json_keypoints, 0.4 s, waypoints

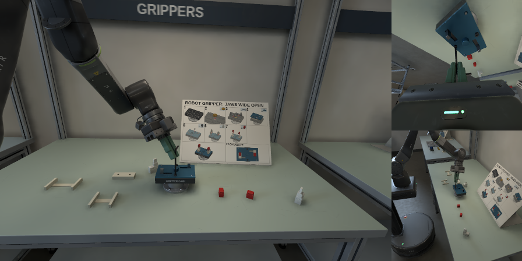R 516 -208 138, -27 -50 -82, 88 -47 0, 5. Base. Camera -1 -278 396, 95 0 -32, 1 -100 4
{"arm": {"points": [548.4, -148.5, 237.2, 505.3, -202.6, 138.4, 526.9, -214.2, 138.4]}, "base": [0.0, 0.0, 0.000]}

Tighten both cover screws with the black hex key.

{"arm": {"points": [547.2, -150.3, 249.5, 506.2, -205.4, 150.5, 523.8, -214.8, 150.5]}, "base": [-0.2, 0.1, 0.000]}
